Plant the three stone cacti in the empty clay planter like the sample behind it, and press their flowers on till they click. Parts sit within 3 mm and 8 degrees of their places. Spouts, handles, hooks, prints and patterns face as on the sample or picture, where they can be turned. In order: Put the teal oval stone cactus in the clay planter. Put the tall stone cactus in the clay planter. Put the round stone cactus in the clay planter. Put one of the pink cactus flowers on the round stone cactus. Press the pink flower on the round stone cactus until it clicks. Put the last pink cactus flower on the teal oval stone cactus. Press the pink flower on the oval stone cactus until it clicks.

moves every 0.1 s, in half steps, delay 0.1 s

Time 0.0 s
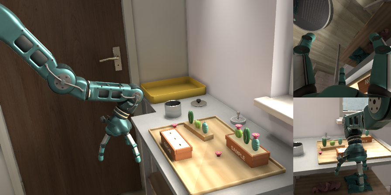C520 R461647497500600500595500531148t500416653i573542653m427542653e421563480

hold
R501498503500502500500t500506500i495497500m505497500
R504498506500504500500t500512500i490494500m510494500
R511492520500512500500t500511500i490494500m510494500
R519486538500524500500t500509500i491495500m509495500
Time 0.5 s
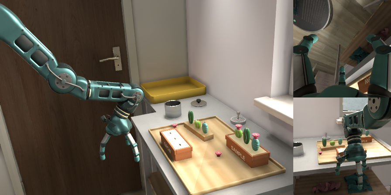C520 R461647498500600500596500528133t500425653i565537653m435537653e422563480

R527478555500536500500t500506500i491495500m509495500
R531472565500546500500t500505500i491495500m509495500
R530470572500550500500t500505500i491495500m509495500
R527470570502550501500t500507500i491495500m509495500
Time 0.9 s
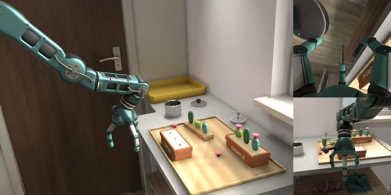C520 R467642511500600499600500500111t500433653i554531653m446531653e429557485

R522468566502552501500t500508500i490494500m510494500
R518468564500552500500t500508500i490494500m510494500
R514470560500552500500t500508500i490494500m510494500
R510470559503552499500t500508500i490494500m510494500
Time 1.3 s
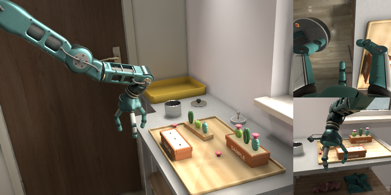C520 R472635525500600499592500462087t500443653i543525653m457525653e435550491

R504470556503550499500t500508500i489494500m511494500
R502470553500550500500t500510500i489494500m511494500
R498470551500552500500t500512500i489494500m511494500
R491470546500552500500t500512500i495497500m505497500
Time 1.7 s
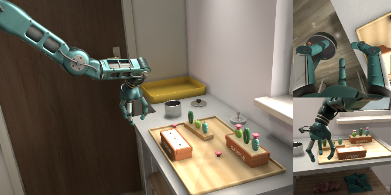C520 R473628537500600499571500430060t500455653i530517653m470517653e431552493

R488470543500550500500t500513499i496498499m504498499
R485472539502548501500t500503499i497498499m503498499
R484476532502542501500t500507498i488493496m512493496
R485480526501534498500t500503500i499500500m501500500
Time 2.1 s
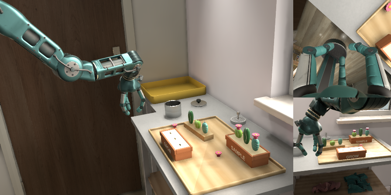C520 R470622547499600500541500409043t500466652i524514652m476514652e424557493

R488484519501526498500
R491490511500518500500t500503501
R495494507500512500500t500505498i493496497m507496497
R498498504t500502500i501501500m499501500
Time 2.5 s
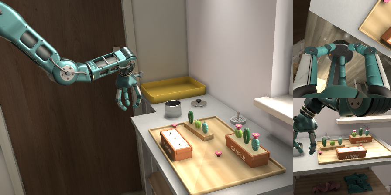C520 R468619550500600500524500403038t500471652i523513652m477513652e420560493

hold
hold
Ri502501501m498501501 B501500499
B509500491
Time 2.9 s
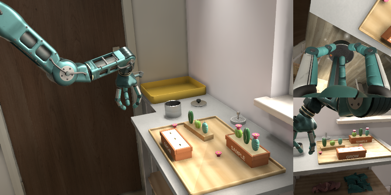C520 R468619551500600500523500403039t500472652i524514652m476514652e419560493

R500500500 B522500478
R504502500 B536499464
R511506500 B547498452
B555497444
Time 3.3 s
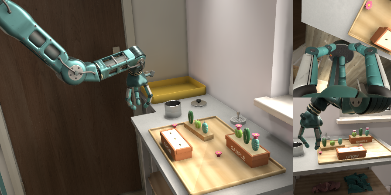C520 R484618545501600500515500401039t500472652i524514652m476514652e429561492

R507502498499502502500 B560497441
B560497442
R498498498 B555497445
B547498452
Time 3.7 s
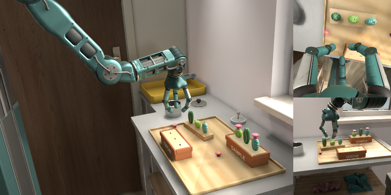C520 R524619527500600500497500400039t500472652i524514652m476514652e458561486

B537498464
B524499476
R492496501 B510499491
R490496504500498498500
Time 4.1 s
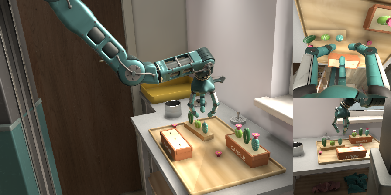C520 R545619514499600500487500401039t500472652i524514652m476514652e477560478

hold
hold
hold
R506502498
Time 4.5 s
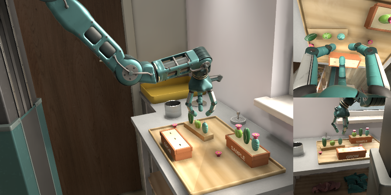C520 R542618515501600500488500401039t500472652i524514652m476514652e477561478

hold
hold
hold
hold
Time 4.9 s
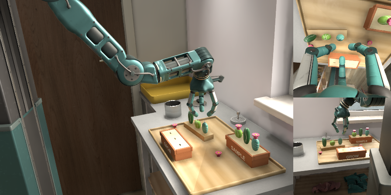C520 R543619515500600500488500401039t500472652i524514652m476514652e477561478

R502506502 B500500500
R506514504
R510524508
R509530512
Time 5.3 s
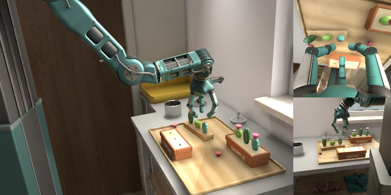C520 R544621516500600500488500401039t500472652i524514652m476514652e478560478

R509528514
R508522510500498500500
R506514506
R502508502
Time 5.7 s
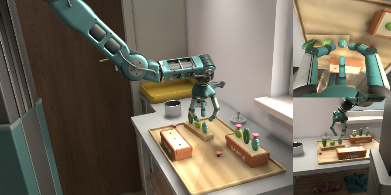C520 R545626518500600500489500401039t500472652i524514652m476514652e481557480

hold
hold
hold
hold
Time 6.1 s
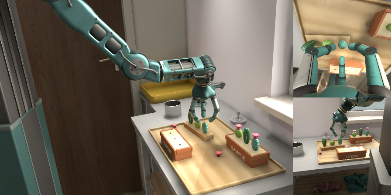C520 R546627518500600500489500401039t500472652i524514652m476514652e482557481

hold
R502504500
R502508500
R502520500
R504530498
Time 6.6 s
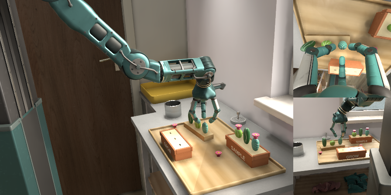C520 R546628518500600500489500401039t500472652i524514652m476514652e482557481

R502536498
R500534500
R500524500
R500512500
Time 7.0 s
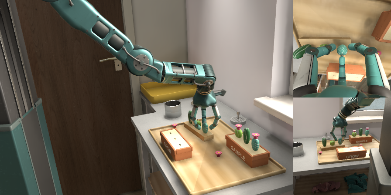C520 R546636518500600500489500401039t500472652i524514652m476514652e485554482

R500504500
hold
R500500500
hold
Rt500502500i498499500m502499500
Rt500504500i496498500m504498500
Rt500504500i496498500m504498500
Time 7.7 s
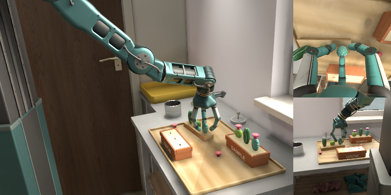C520 R546637518500600500489500401038t500473652i524514652m476514652e486553482

R500500500t500504500i496497500m504498500
Rt500504500i496497500m504497500
Rt500504500i496497500m504498500
Rt500504500i496497500m504497500
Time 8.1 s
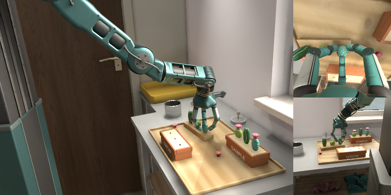C520 R546637518500600500489500401027t500478652i519511653m481511653e487553482

Rt500505500i495497500m504497500
Rt500499500i500500499m502499500
R500500500500498500500t500509496i488493493m512493494
Rt500519490i476486485m523487485
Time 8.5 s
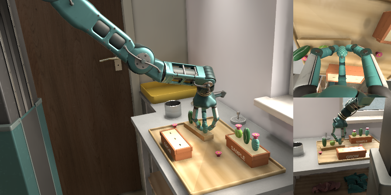C520 R546636518500600500489500401022t500480653i517510653m484509653e487553482

R500500500t500520490i476486485m523486484
Rt500517491i478487487m521488486
R500496500
R500490500
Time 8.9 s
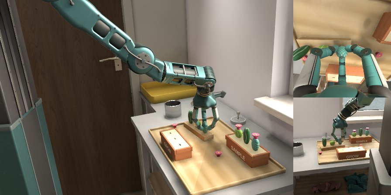C520 R546637518500600500490500401019t500481652i515509652m485509652e487553482

R500480500
R498468498
R489456489500502500500
R477450477500504500500
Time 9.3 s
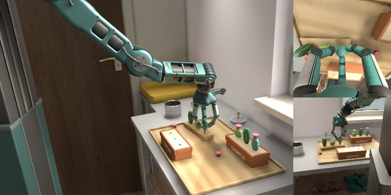C520 R546632518500600500490500401019t500482652i515509652m485509652e484555481

R460456458500506500500t500520490i476486484m524486484
R447468445500508500500t500522488i473484481m526485481
R437482435500510500500t500524486i471483478m529483478
R433492431500510500500
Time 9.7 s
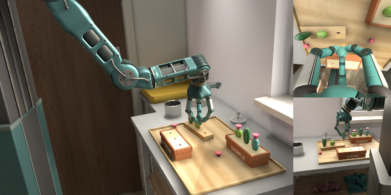C520 R538623510501600500485500401018t500482652i515509652m485508652e472565475

R435498433498508502500i471483479
R441500439498508502500i471483479
R449500447500508500500
R458500456500506500500
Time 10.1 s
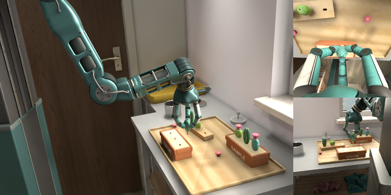C520 R524622496500600500479500402018t500482652i515509652m485508652e455572468

R470504466498504502500
R479508479500504502500
R489508487
R494508494
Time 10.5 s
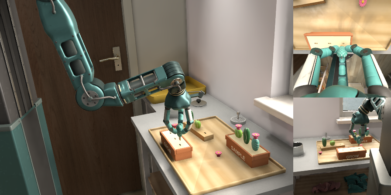C520 R517623488500600500475500403018t500482652i515509652m485508652e447574465

R500506498498500500500t500522488i474484482m526484481
R500502500t500517492i480487488m520488487
Ri480487488m520487487
Rt500517491i480487487
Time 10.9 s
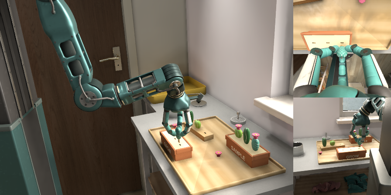C520 R516624487500600500474500403018t500482652i515509652m485508652e446574465

Ri479487487m520487487
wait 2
R502502500
R504504500i480487487m520487487
R504504500i480487487m520487487
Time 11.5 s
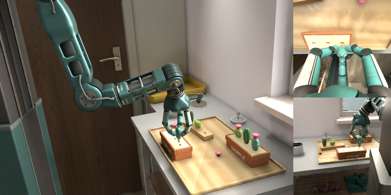C520 R516624487500600500474500403019t500482652i515509652m485508652e446574465

R506504502i480487487m520487487
R504506502i480487487m520487487
R502508500i480487487m520487487
R500510500i480486487m520487487
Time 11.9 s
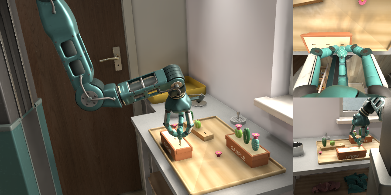C520 R517626488500600500474500403019t500482652i515509652m485508652e447574465

R500510500i480486487m520487487
R498510500i480486487m520487487
R498510500i480486487m520487487
R500510500i480486487m520487487
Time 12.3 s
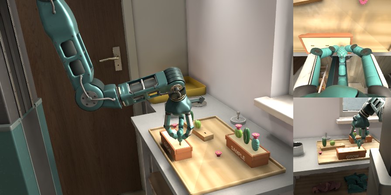C520 R517628487500600500474500403019t500482652i515509652m485508652e447574465

R500510500i480486487m520487487
R500510500i480486488m520487487
R500510500i480486488m520487487
R500510500i480486488m520487487
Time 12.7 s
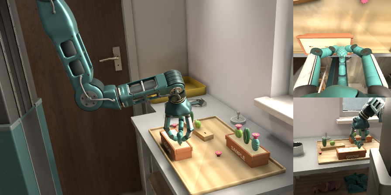C520 R517630487500600500474500403019t500482652i515509652m485508652e447574465

R500510500i480486487m520487487
R500512500i480486487m520487487
R500516500t500520489i477484484m523485484
R500516500t500522488i474483482m526484481
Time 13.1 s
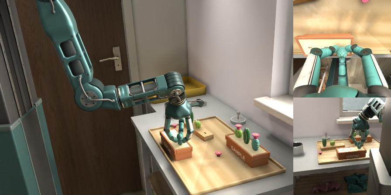C520 R517631487501600500474500403018t500482652i515509652m485509652e447574465

R500516500t500524486i472482480m528482479
Ri472482480m528482479
Rt500523487i470483479
hold
Rt500512494i484491491m516491491
R500514500t500501500i499500500m501500500
R500512500t500499500i501500500m499500500
Rt500499500i501501500m499500500
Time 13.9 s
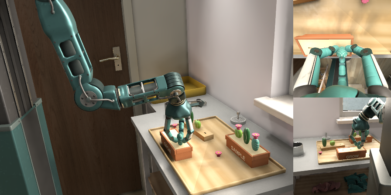C520 R517631487501600500474500403020t500481651i516509652m485509651e447574465

Rt500498500i501501500m499501500
Rt500498500i502501500m499501500
R498496500t500494500i506503500m494504500
R498490500
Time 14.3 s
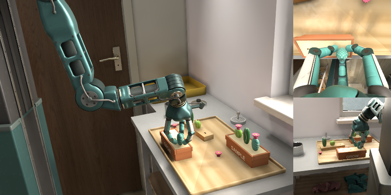C520 R518633487500600500474500403024t500479652i518510652m483510652e447574465

R500476500t500496501m495503501
R502456502
R505442514
R510436533500498500500i501501500
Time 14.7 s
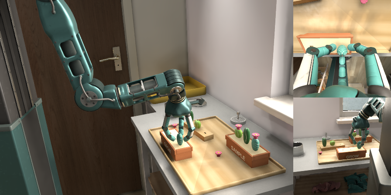C520 R517627488500600500474500403036t500473652i523513652m477513652e447574465

R517444553500496500500
R524464575500494500500
R530482592500494502500
R531494596502494500500
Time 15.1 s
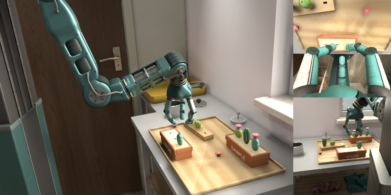C520 R521616499501600500477500403037t500473653i524514652m477514653e453573469

R531498596502494500500
R529500596500494500500
R529500594500494500500
R530500590502494498500
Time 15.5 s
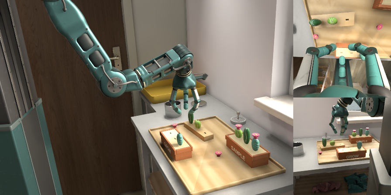C520 R528615522500600499482499402037t500473653i524514652m477514653e467566480

R528500581502494498500
R523500571
R517498557502496500500
R512498539
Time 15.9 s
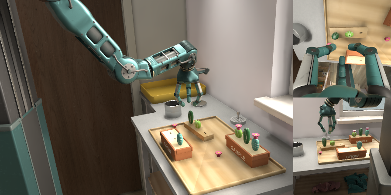C520 R533615538500600499485499401037t500473653i524514652m477514653e473561488

R509500522
R506500510
R502500504
hold
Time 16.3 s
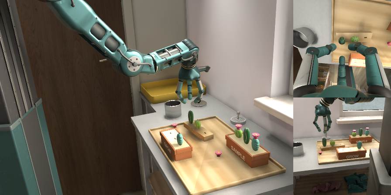C520 R535615544500600500486500401037t500473653i524514652m477514653e477557492

hold
hold
R500510500e500512500
R500526500e500528500
R500540500e500540500
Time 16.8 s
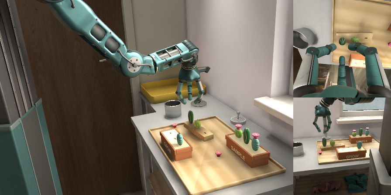C520 R535617544500600500486500401037t500473653i524514652m477514653e477558492

R500542500e500544500
R500534500e500536500
R500518500e500520500
hold
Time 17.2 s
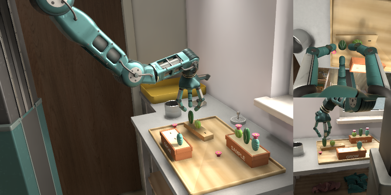C520 R535625544500600500486500401037t500473653i524514652m477514653e477566492

hold
hold
hold
R500504500
R500510498
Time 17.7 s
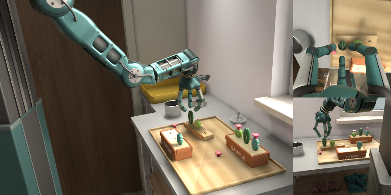C520 R535625544500600500486500401037t500473653i524514652m477514653e477567492

R500522498
R500532498
R500536500
R500536500
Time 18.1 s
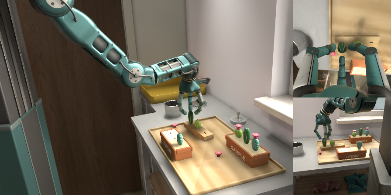C520 R535630544500600500487500401037t500473653i524514652m477514653e477567492

R500526500
R500514500
hold
hold
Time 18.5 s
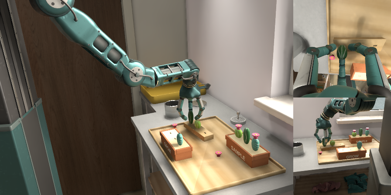C520 R536635544500600500486500401037t500473653i524514652m477514653e478566492

hold
Rt500506500i497498501m505497500
hold
Rt500506500i496498500m505497500
Rt500506500i495497500m505497500
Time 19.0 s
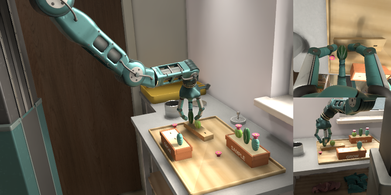C520 R535635544500600500486500401031t500478653i522513653m480512653e478566492

Rt500506500i495497500m505497500
Rt500506500i495497500m505497500
Rt500502499i498499499m502499499
Rt500510494i486492492m514492492
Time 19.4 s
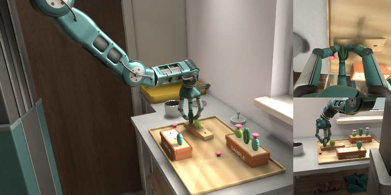C520 R535635544500600500486500401021t500483654i518510654m484509654e478566492

Rt500520489i475486484m525486483
Rt500525484i469482477m531482476
R500498500t500524486
R500494500m530483478
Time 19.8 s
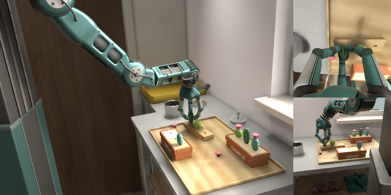C520 R535635544500600500486500401017t500485651i517510652m486508652e477566492

R500482500
R500468498
R494456490
R485450473500502500500
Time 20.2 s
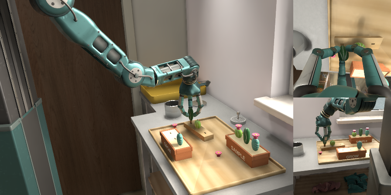C520 R535630543500600500486500401017t500485651i517510652m486508652e477567492

R474454451500504500500
R464466426500506500500
R454480414498508500500
R452492408498508502500
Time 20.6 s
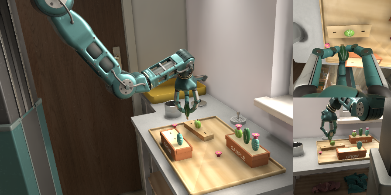C520 R529622531501600501483501401017t500485651i517510652m485508652e469574485

R454498408500506502500
R454500412500506502500
R458502420498506500500
R463502430498506500500
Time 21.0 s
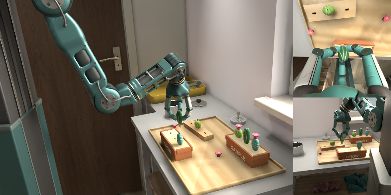C520 R519621512500600501478501402017t500485651i517510652m486508652e457581474

R473502445
R480506459500502502500
R487508475
R495510488
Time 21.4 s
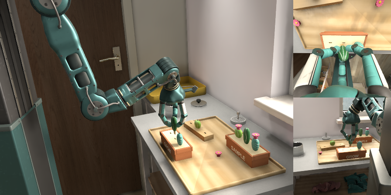C520 R513622500500600501475501403017t500485651i517510652m486508652e447584468

R498508496
R500504498498502500500
hold
R500500500500500500500
